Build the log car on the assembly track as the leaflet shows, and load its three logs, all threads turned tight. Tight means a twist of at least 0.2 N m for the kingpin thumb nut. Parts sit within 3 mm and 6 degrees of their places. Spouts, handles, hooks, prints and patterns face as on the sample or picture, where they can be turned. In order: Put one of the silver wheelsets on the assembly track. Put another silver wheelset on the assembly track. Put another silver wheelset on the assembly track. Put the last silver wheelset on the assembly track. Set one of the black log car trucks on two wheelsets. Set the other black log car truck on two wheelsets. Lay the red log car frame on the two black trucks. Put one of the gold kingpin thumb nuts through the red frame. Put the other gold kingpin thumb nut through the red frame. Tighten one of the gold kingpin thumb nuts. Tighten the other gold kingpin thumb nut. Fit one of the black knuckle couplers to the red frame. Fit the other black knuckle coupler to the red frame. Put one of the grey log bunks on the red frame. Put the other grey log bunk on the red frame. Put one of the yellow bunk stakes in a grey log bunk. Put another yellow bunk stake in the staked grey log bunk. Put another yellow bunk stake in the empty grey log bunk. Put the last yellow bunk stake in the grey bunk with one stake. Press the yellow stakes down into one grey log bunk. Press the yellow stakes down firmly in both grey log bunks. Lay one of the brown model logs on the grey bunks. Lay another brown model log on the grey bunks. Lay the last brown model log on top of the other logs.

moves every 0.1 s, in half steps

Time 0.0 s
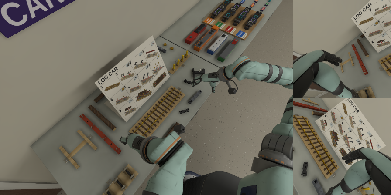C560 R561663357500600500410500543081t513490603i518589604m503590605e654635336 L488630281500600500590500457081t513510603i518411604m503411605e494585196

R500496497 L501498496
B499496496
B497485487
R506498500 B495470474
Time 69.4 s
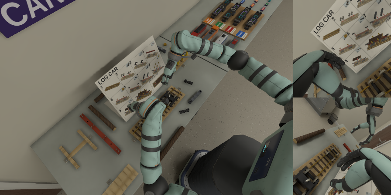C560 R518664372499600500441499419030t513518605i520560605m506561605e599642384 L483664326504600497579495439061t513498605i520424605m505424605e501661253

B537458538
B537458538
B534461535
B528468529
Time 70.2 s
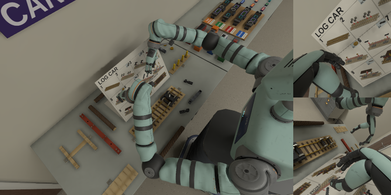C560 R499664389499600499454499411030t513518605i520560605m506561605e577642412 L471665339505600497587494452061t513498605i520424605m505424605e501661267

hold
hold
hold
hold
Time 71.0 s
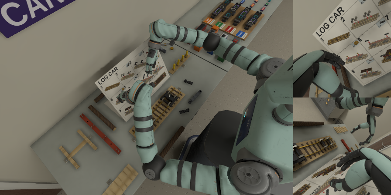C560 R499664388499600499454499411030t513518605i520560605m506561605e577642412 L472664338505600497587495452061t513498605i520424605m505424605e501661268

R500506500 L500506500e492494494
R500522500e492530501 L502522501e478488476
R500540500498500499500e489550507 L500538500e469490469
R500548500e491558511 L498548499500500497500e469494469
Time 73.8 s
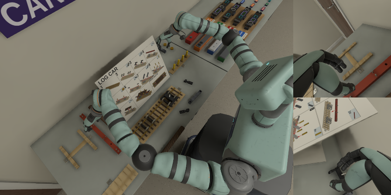C560 R519678446500600499400500508032t512517605i520561605m506562605e610655433 L426683320492599508567500574037t513485605i520435605m505436605e492648274

R424512562503540500500 L492558491
R427514559503538500500 L500540494
R440522546504532501500 L504520498
R455530532504524501500 L504506498
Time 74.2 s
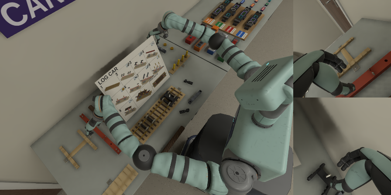C560 R502683461500600499408501540032t512517605i520561605m506562605e591656428 L423695319491599508566500576037t513486605i520436605m505436605e492653275

R476534516503514500500
R490532502 L505496497
R498520496
hold
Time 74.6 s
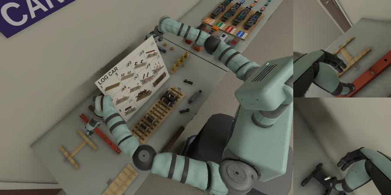C560 R499690464500600499411501546032t512517605i520561605m506562605e587658425 L424695319491599508566500575037t513486605i520436605m505436605e492653275

hold
hold
hold
R501496496
hold
R501496496
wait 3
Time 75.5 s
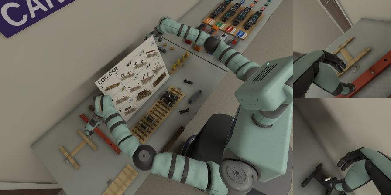C560 R498690464500600500411500545032t512517605i520561605m506562605e586658425 L423695319491599508566500575037t513486605i520436605m505436605e492653275

R503510500 L504516495
R502524501 L505536494
R500540503 L505552494
R502552504 L505558494t500498500i500502500m500502500
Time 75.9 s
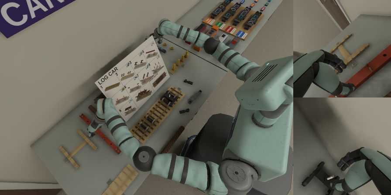C560 R498696465500600500411500545032t512517605i520561605m506562605e586660425 L424703318491599508566500575037t513486605i520436605m505436605e492656274

R503552503 L504550495t500495500
R503546500t500502500i500498500m500498500 L504532498502500501500t500497500
R503534497t501505499 L505516497t500495500i500505500m500505500
R504522495t500502500 Lt500495500
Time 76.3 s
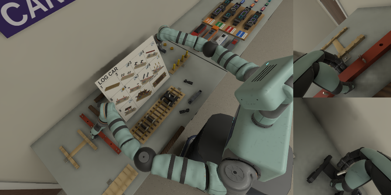C560 R498707466500600500411500545029t513519604i520560605m506560605e586666424 L424711318490599508566500575031t513482605i520438605m505438605e493661274

R504508495t500506499i500497499m500498499 Li500505500m500505500
Rt501511498i499495499m499495499 Lt500495500i500505500m500505500
R503498497t500499500i500500501m500500501 Lt500495500i500505500m500505500
Rt500499501i500500501m500499501 Lt500501500i500505500m500505500
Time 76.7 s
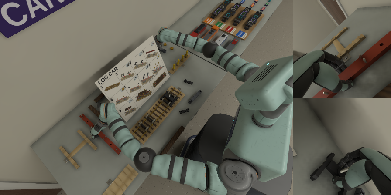C560 R498708466500600500411500545019t513526603i520557605m505557605e586666424 L424711318490599508566500575021t513478605i520444606m505444605e493661274

Rt499496501i500502500m500496500 Lt500493498i500503499m500503499
Rm500495500 Lt501484495i499506498m500506497
Rt500499500i500501500m500495500 Lt502476492i499508497m500508496
Rt500499500m500495500 Lt502478492
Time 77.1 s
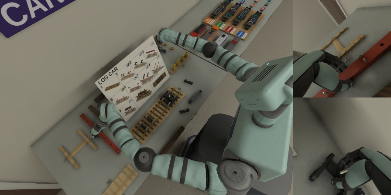C560 R498708466500600500411500545022t513522604i520559605m505554605e586666424 L424711318490599508566500575019t513476604i520445605m505445605e493661274

Rm500495500 Li499510497m499510497
Rt500501500m500499500 Li498511497
Rt501510498i500496499m500497498 Lm499510496
Rt502518495i499492498m500494497
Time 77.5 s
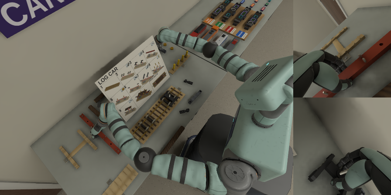C560 R498708466500600500411500545022t513521605i520559605m505551606e586666424 L424711318490599508566500575018t513476604i520445605m505445605e493661274

Rt502522492i499490497m499491495
Rt501518494m499489495
Rt500518494i499492498m499488495
hold
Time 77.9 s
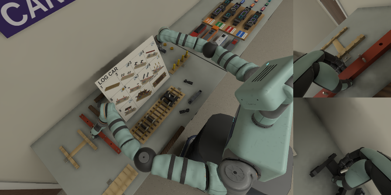C560 R498708466500600500411500545015t514526604i520554604m505552605e586666424 L424711318490599508566500575018t513476604i520445605m505445605e493661274

hold
hold
R503474497
R505452494
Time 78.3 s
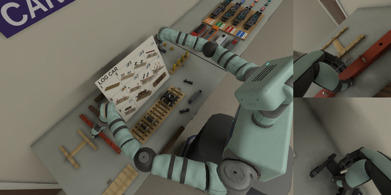C560 R498705466500600500411500545015t514525604i519554604m505551605e586666424 L424711318490599508566500575018t513476604i520445605m505445605e493661274

R513438488
R522430480502498501500
R541436464500490500500
R559448448500480500500e571482531
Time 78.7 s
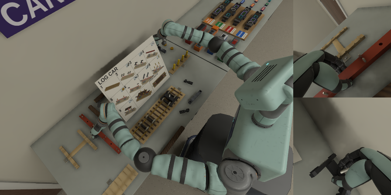C560 R505692460500600501409499541015t514525604i519554604m505551605e594661428 L424711318490599508566500575018t513476604i520445605m505445605e493661274

R573462438500476500500
R581472432498474499500
R582476428497474500500
R579480425497474500500t499519493
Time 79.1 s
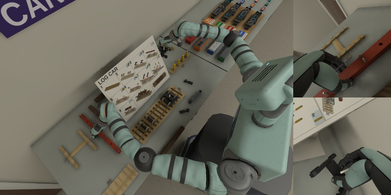C560 R522687445499600501403498523015t514525604i519554604m505551605e615657434 L424711318490599508566500575018t513476604i520445605m505445605e493661274

R572480417497472497500
R563482409497472497500
R545484402498470499500
R529486397498468499500
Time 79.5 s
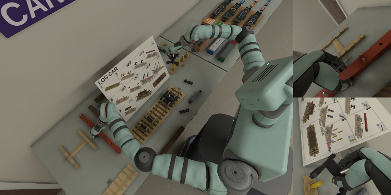C560 R533684425499600501400499501015t512525604i519554604m505552605e629652434 L424711318490599508566500575018t513476604i520445605m505445605e493661274

R509490393498468499500
R489494392498470499500
R474498394498472499500
R461498397497472500500
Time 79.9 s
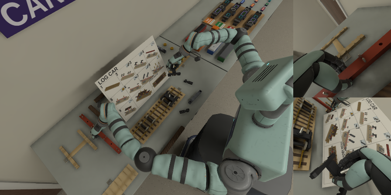C560 R530683403500600501402500479015t512525604i519554604m505552605e622654434 L424711318490599508566500575018t513476604i520445605m505445605e493661274

R454500399497474500500
R452500402498476499500
R450500404500476500500
R450500404499476502500
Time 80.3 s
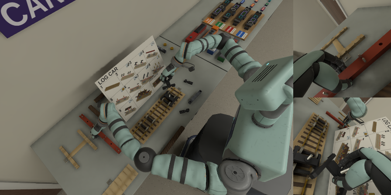C560 R519684381500600500408501461015t512525604i519554604m505552605e601658431 L424711318490599508566500575018t513476604i520445605m505445605e493661274

R452502402499476502500
R452502405499476502500
R452500405499476502500
R450500404499476502500e414520441
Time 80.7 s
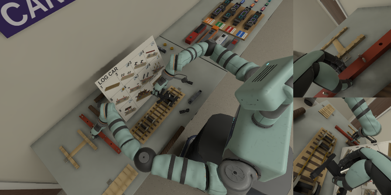C560 R508685360501600500417501445015t512525604i519554604m505552605e581661422 L424711318490599508566500575018t513476604i520445605m505445605e493661274

R450502404499476502500
R452502405499476502500
R452500408499476502500t500518494i500494498m500487494
R454504412499478502500
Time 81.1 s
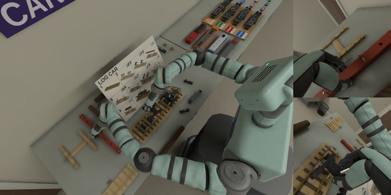C560 R498686342501600500427501432015t512525604i519553604m505552605e564663407 L424711318490599508566500575018t513476604i520445605m505445605e493661274

R462512427500482503500
R473522446500486503500
R485530472
R496534492
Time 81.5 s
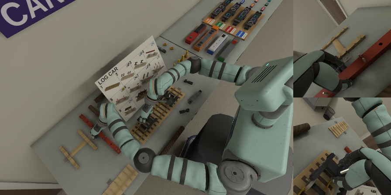C560 R491692329500600501435501424015t512525604i520553604m507552605e557665396 L424711318490599508566500575018t513476604i520445605m505445605e493661274

R501520498
R502504501499500502500
Rt501519494i499495499
hold
